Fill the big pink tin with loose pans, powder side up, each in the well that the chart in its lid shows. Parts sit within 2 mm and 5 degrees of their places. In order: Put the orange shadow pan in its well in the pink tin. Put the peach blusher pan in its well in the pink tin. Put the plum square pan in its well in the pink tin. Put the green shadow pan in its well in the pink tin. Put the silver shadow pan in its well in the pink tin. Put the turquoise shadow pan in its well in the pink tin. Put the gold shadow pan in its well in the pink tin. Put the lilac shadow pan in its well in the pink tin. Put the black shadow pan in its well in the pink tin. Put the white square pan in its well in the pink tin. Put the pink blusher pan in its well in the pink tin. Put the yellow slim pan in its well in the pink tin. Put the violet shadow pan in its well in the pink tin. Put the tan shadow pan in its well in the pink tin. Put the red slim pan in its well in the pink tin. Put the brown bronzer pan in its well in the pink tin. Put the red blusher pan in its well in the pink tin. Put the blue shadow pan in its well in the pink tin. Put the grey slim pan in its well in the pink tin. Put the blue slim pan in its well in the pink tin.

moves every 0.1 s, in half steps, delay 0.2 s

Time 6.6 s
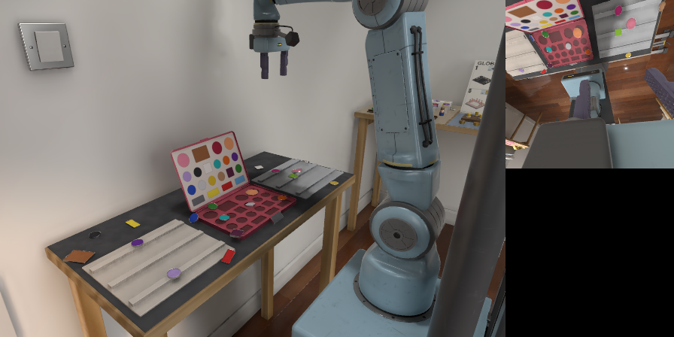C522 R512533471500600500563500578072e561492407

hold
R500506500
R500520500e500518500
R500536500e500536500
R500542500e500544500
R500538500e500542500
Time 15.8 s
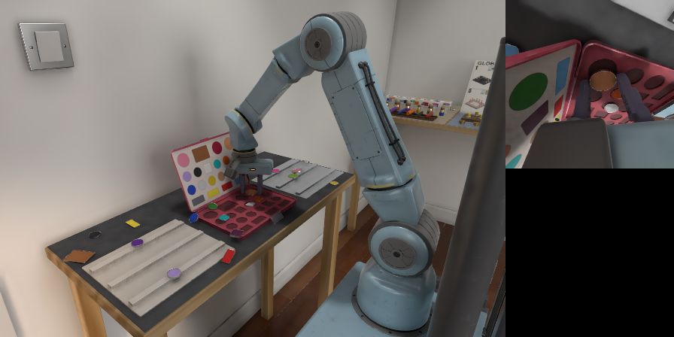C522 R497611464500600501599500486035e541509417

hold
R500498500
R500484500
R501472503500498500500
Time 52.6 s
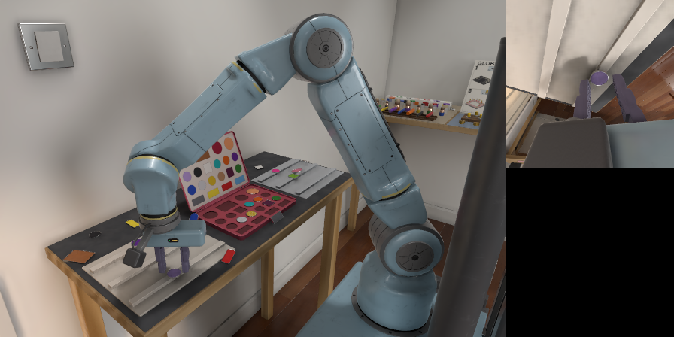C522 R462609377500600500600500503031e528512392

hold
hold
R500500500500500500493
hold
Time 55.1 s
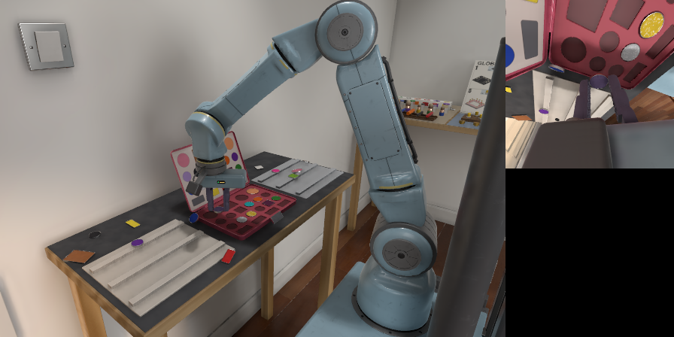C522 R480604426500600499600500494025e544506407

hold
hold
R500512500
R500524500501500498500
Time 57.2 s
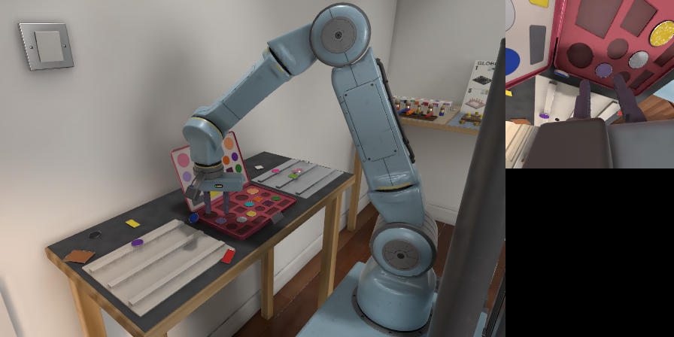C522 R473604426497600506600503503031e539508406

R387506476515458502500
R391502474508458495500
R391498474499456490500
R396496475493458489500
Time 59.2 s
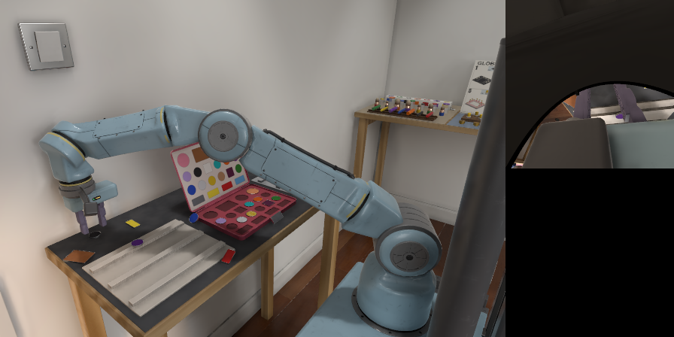C522 R409610412500600500562500578031e490552408

R500510500500500500493
R500504500
hold
R500500500500500500497
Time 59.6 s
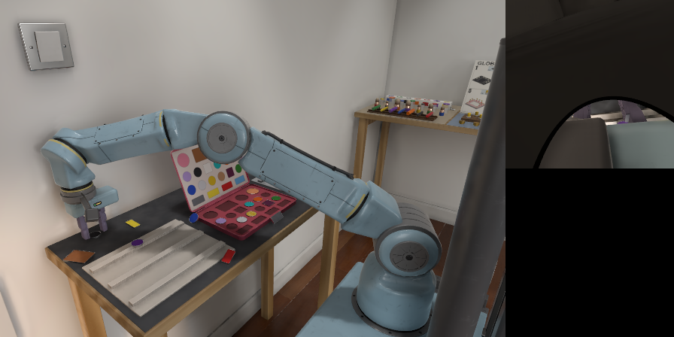C522 R409613412500600500562500578027e490553408

hold
hold
R500498500
R502482501
R504466500501502503500
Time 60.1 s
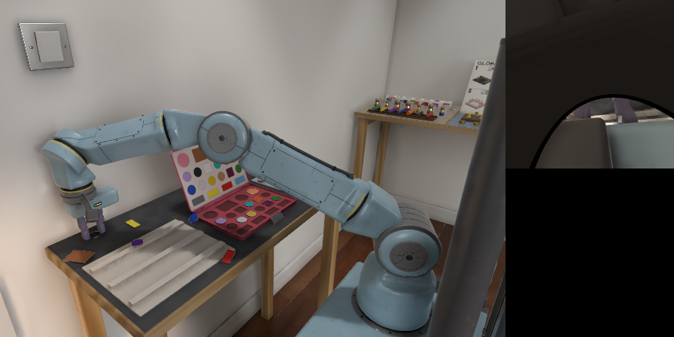C522 R409613412500600500562500578025e490553408

R522470499504508509500
R539484501506516513500
R549492500506518513500e561422512
R565496505505514510500
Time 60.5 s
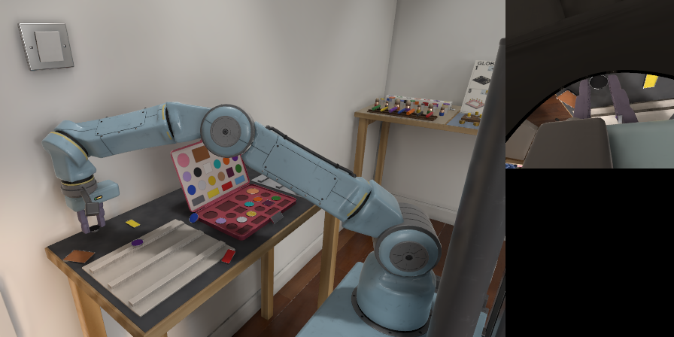C522 R412608412496600502565501576025e496542409

R586498514503510507500
R601498516502506501500
R606498519500500496500
R607494522500500493500
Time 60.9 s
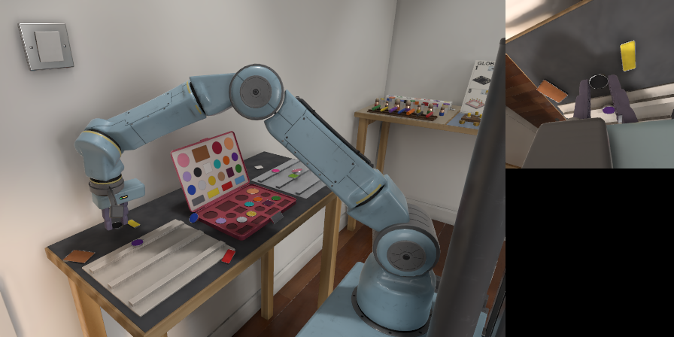C522 R428607414489599506572504569025e512526411

R606492527498504492500
R605492528498512492500
R603492532495522492500
R600490537494532494500
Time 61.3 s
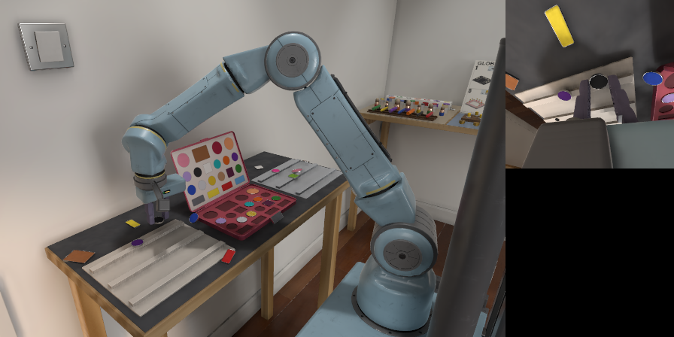C522 R451606419493600505574501567025e528515412

R601486542494544494500
R592486541493548496500
R584488539495548497500
R565500532495540497500
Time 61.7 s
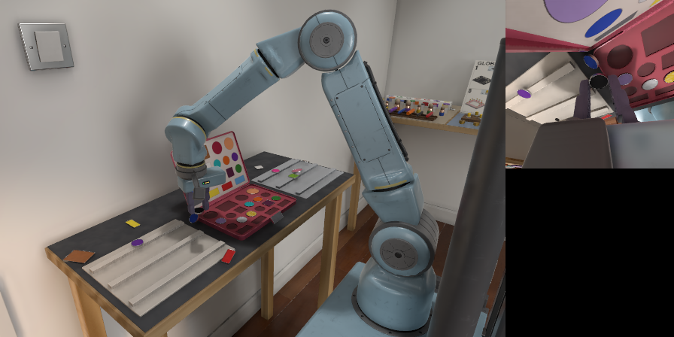C522 R473603427498600502590501545025e543507410

R540516518498524496500
R520522510499512497500
hold
hold
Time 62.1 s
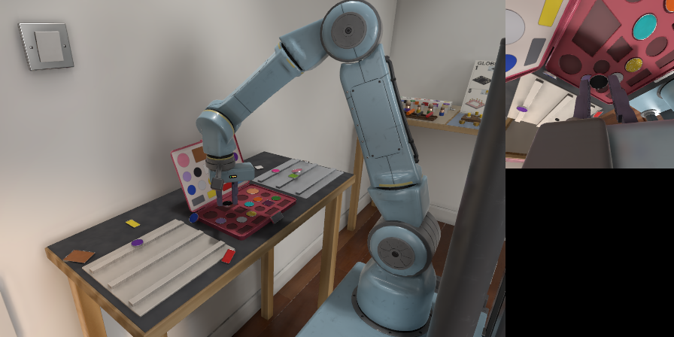C522 R485604433500600500598500521025e547506410

hold
hold
R500512500
R502522501497500501500
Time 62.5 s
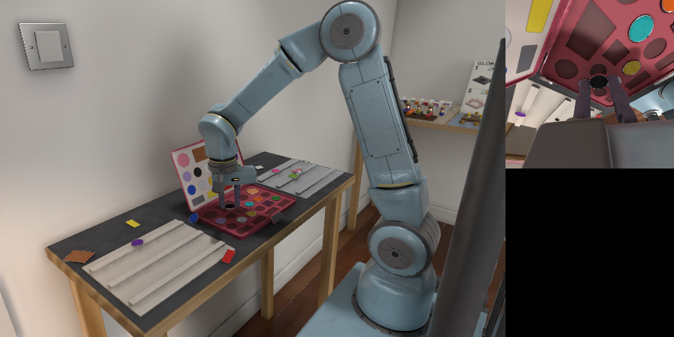C522 R486605433500600500598500520025e547506410

R502524501
R502520501
R500516500
R500510500500500500503
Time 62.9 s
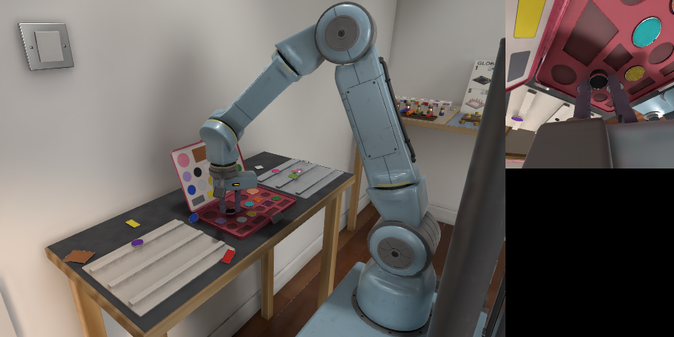C522 R486610433500600499598500520025e545507412

hold
hold
R498496499
R497494501
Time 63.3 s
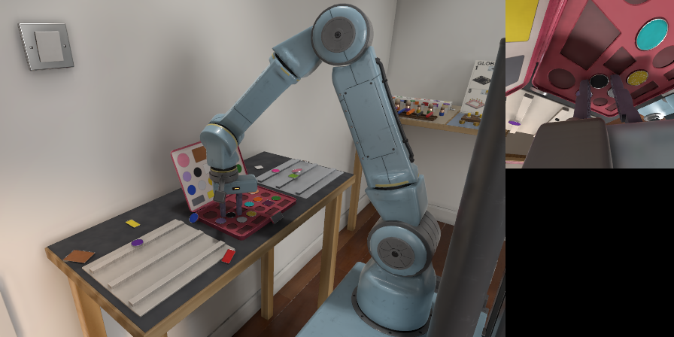C522 R486611433500600499598500520028e544507412

hold
R500498500
hold
hold
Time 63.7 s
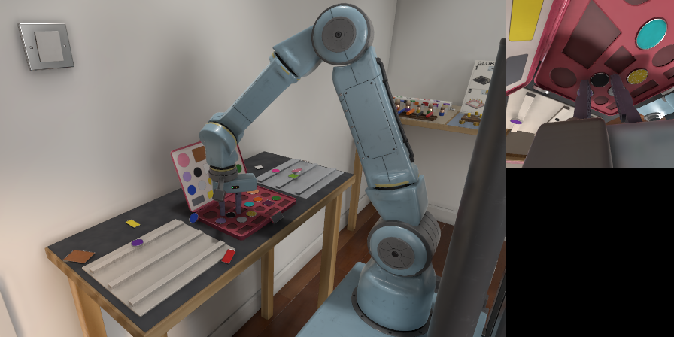C522 R486610433500600499598500520028e545507412

R501480503500500500503
R504460512501500498500
R519460541502502497500
R532474572502506497500
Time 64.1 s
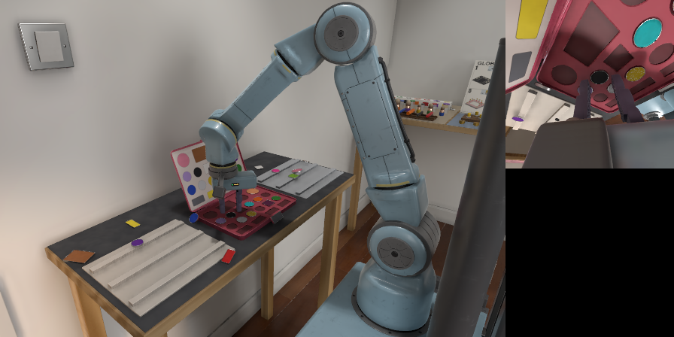C522 R486606434500600499598500520031e547506411

R543488593504506498500
R544496599505506496500
R547498602505508496500
R547498602505506496500
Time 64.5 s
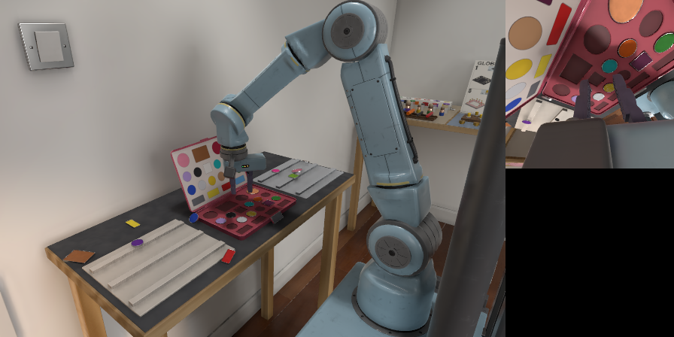C522 R495602452503600502599497516031e550506414

R544496603505504496500e506512544
R539498607
R529500608500494500500
R517502608500486500500
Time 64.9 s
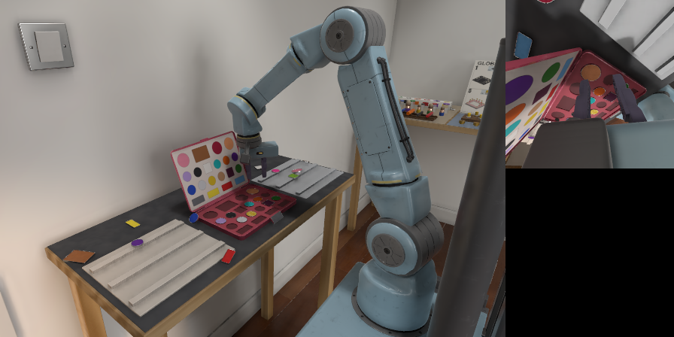C522 R504601475505600504599494513031e551508424

R507504613499478502500
R497504609495472504500
R490506602494470506500
R488510591496470507500
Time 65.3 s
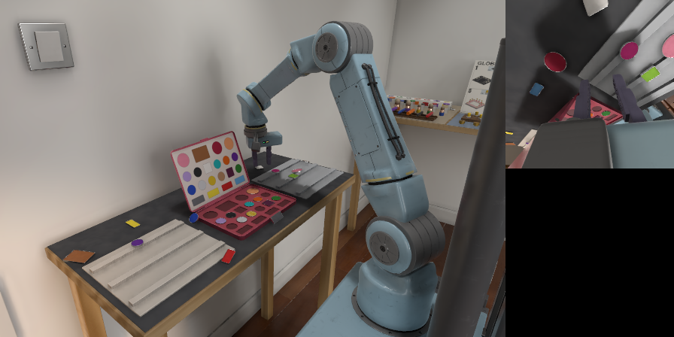C522 R506602498504600502596496528031e549516439

R490520565497478505500
R495528535499488502500
R496520514
hold
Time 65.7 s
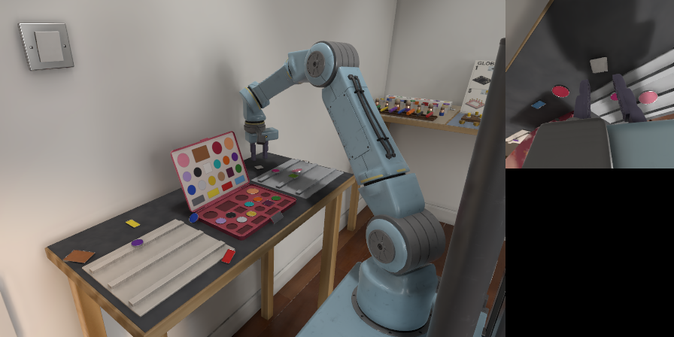C522 R505606513501600500590500544031e548525451

hold
hold
R501512498499502502500
R503522499499506502500
R503526499
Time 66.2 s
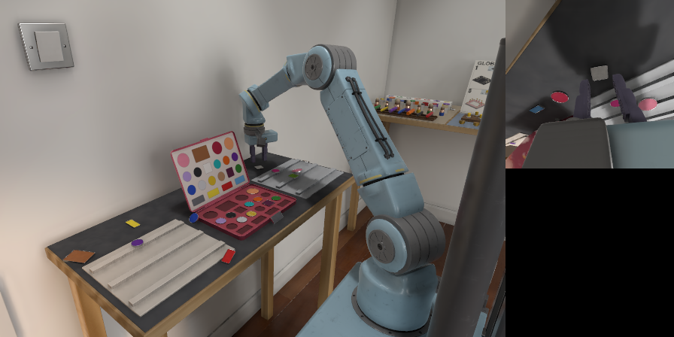C522 R505607513500600500590500544031e547525452

R501520498
R501516498500502500500
R500510500
hold
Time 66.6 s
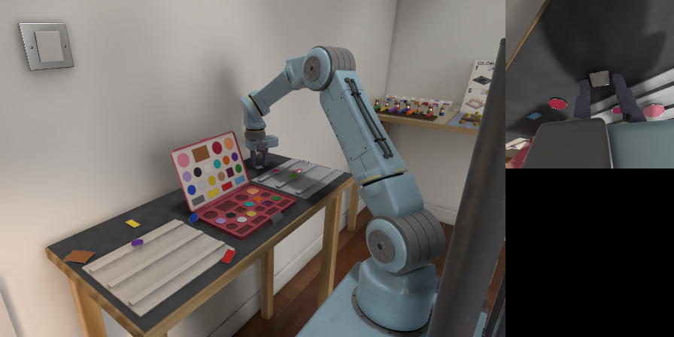C522 R505612513500600500591500541031e547526453

hold
R500500500500500500493
hold
hold
